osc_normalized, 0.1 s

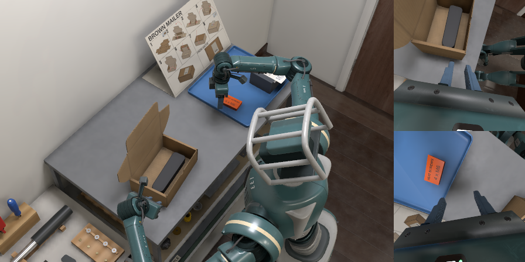R 429 -350 122, 1 0 -100, -52 85 -1, 66. L 420 176 120, 0 -62 -78, -100 1 -1, 26. Base. Camera -82 859 1666, 27 -53 -80, -88 -47 2

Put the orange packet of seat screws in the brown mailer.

[-0.027, -0.137, -0.014, 0.004, -0.003, -0.223, -0.20, 0.000, 0.000, 0.000, 0.000, 0.000, 0.000, 0.52, 0.000, 0.000, 0.000]
